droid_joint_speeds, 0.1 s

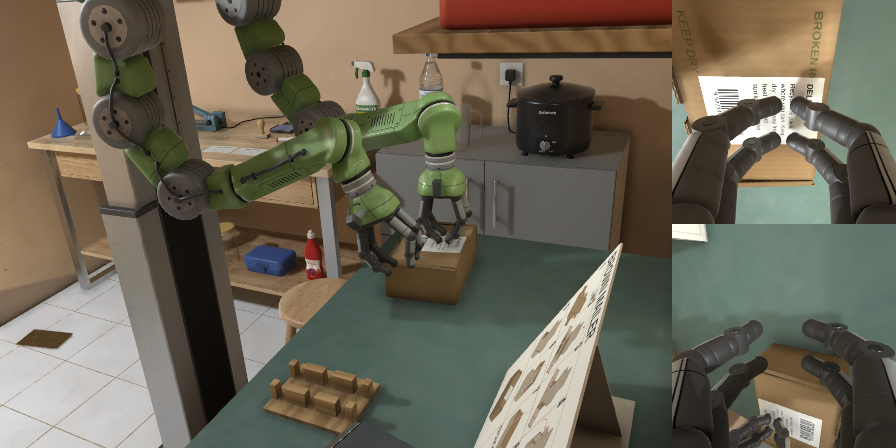R joints -15 -11 31 93 141 107 -24, 533 -101 131, 42 3 -91, -90 -6 -42, 33, tips 19 -25 146, 18 24 147, -18 24 147, -18 -24 147. L joints -13 18 16 71 133 130 -30, 562 87 103, 4 0 -100, 100 6 4, 6, tips 19 12 146, 18 -10 145, -18 -10 146, -18 10 146. Torso joints 819. Base. Camera 910 -1050 672, -43 81 -41, 90 43 -9

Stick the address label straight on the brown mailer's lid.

[0.00, 0.01, 0.00, -0.01, 0.00, -0.01, 0.00, 0.49, 0.000, -0.051, 0.000, 0.000, 0.055, 0.001, 0.000, 0.057, 0.001, 0.000, -0.054, 0.001, -0.08, -0.49, 0.18, 0.42, -0.15, 0.21, -0.07, 0.90, 0.000, 0.000, 0.000, 0.000, 0.000, 0.000, 0.000, 0.000, 0.000, 0.000, 0.000, 0.000, 0.001, 0.000, 0.000, 0.00]
